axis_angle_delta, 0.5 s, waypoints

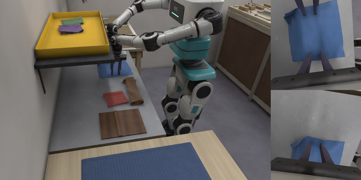R 499 -309 16, 9 1 -100, -100 -4 -9, 35. L 493 -121 16, 6 -12 -99, -100 -4 -6, 37. Base. Camera 657 1172 756, -19 -80 -56, -97 22 1

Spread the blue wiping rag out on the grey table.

right position: -1.3 1.7 -0.3; rotation: -0.14 0.82 -0.55 3.3; gripper: 3.5
left position: -0.8 1.6 -0.4; rotation: 0.86 0.37 -0.35 4.1; gripper: 3.7
base: 0.0 0.0 0.0
